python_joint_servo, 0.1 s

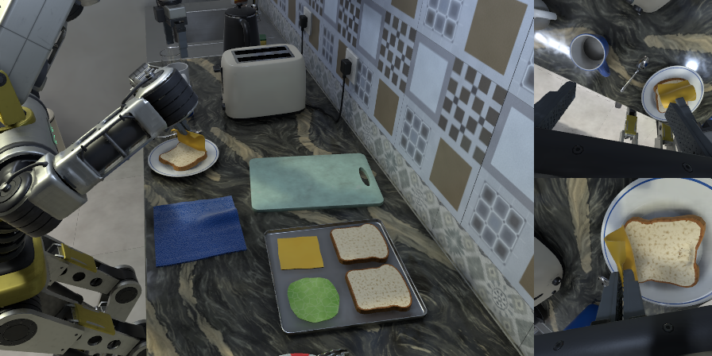R joints 118 3 -107 100 -92 61 -18, 426 103 96, 41 22 -88, -78 -43 -47, 4. L joints 135 37 -119 70 -58 103 -152, 487 271 263, 0 0 -100, 0 -100 0, 110. Torso joints 335. Base. Camera 143 -919 718, 37 70 -61, 88 -48 -1
right.servo_j([2.056, 0.050, -1.866, 1.749, -1.604, 1.056, -0.319])
right.gripper.move(0.004)
left.servo_j([2.358, 0.645, -2.078, 1.229, -1.005, 1.789, -2.655])
left.gripper.move(0.110)
torso.move(0.335)
base.move(0.000, 0.000, 0.000)

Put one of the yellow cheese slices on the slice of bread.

right.servo_j([2.031, 0.062, -1.895, 1.816, -1.649, 1.031, -0.271])
